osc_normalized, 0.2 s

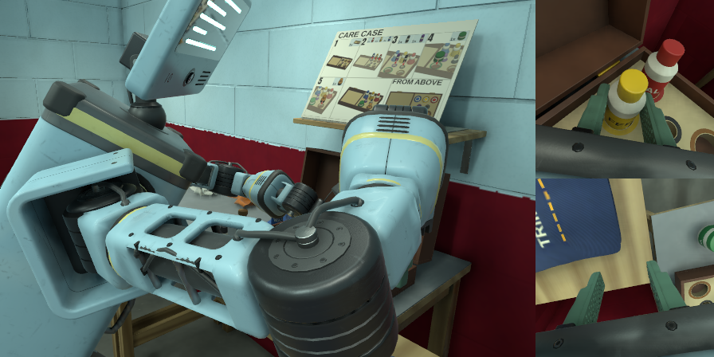R 445 -336 204, 1 1 -100, -39 92 0, 51. L 643 -18 69, 72 -45 -53, -53 -85 -1, 36. Base. Camera 104 -770 477, 33 91 -25, 94 -33 3

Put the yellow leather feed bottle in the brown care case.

[0.000, 0.000, 0.000, 0.000, 0.000, 0.000, 0.08, 0.000, 0.000, 0.000, 0.006, -0.003, -0.001, 0.12, 0.000, 0.000, 0.000]
